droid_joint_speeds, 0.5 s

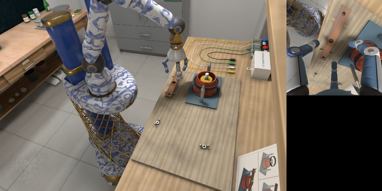R joints -45 17 -1 111 0 51 29, 357 285 954, 1 0 -100, 96 27 1, 84, tips 0 -52 147, 43 25 147, -41 24 147. Torso joints 506. Base. Camera 814 -357 1572, -54 46 -70, 73 68 -12

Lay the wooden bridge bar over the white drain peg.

[0.02, 0.07, 0.03, 0.09, -0.01, -0.17, -0.14, 0.56, 0.000, 0.012, -0.001, -0.009, -0.005, -0.001, 0.011, -0.007, -0.001, 0.000, 0.000, 0.000, 0.000]
